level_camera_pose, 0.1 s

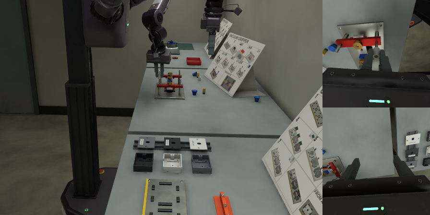R 193 235 1238, 0 100 0, -12 0 -99, 79. L 0 423 1555, 5 96 27, -98 0 20, 15. Base. Camera 1390, 1 36 93, 100 -2 0
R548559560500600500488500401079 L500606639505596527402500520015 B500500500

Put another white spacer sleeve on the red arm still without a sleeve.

L500607639506596526402500520005
